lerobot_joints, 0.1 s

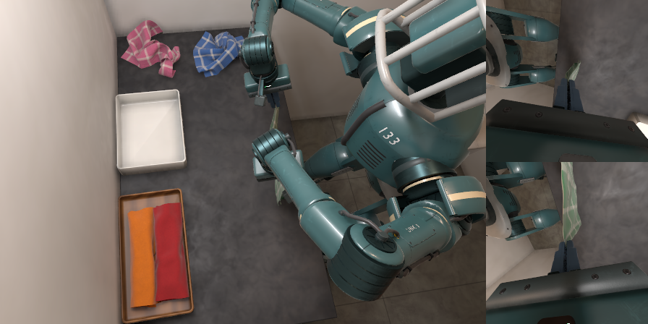R joints 77 53 -67 128 110 -105 -7, 284 -178 200, -31 7 -95, 95 -6 -32, 3. L joints 127 18 -122 115 -43 65 155, 302 47 198, -30 -2 -95, 95 -8 -30, 3. Torso joints 325. Camera 511 372 1063, -12 -40 -91, -99 15 6
{"right_j1.pos": 76.7, "right_j2.pos": 52.9, "right_j3.pos": -67.1, "right_j4.pos": 127.9, "right_j5.pos": 110.5, "right_j6.pos": -104.9, "right_j7.pos": -7.2, "right_grip.pos": 2, "left_j1.pos": 127.1, "left_j2.pos": 18.4, "left_j3.pos": -122.4, "left_j4.pos": 114.7, "left_j5.pos": -42.8, "left_j6.pos": 64.9, "left_j7.pos": 155.4, "left_grip.pos": 2, "t1.pos": 325.2}

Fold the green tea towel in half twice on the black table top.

{"right_j1.pos": 76.7, "right_j2.pos": 52.8, "right_j3.pos": -67.1, "right_j4.pos": 127.9, "right_j5.pos": 110.5, "right_j6.pos": -104.9, "right_j7.pos": -7.5, "right_grip.pos": 0, "left_j1.pos": 127.1, "left_j2.pos": 18.5, "left_j3.pos": -122.4, "left_j4.pos": 115.0, "left_j5.pos": -42.6, "left_j6.pos": 64.8, "left_j7.pos": 155.6, "left_grip.pos": 0, "t1.pos": 325.3}
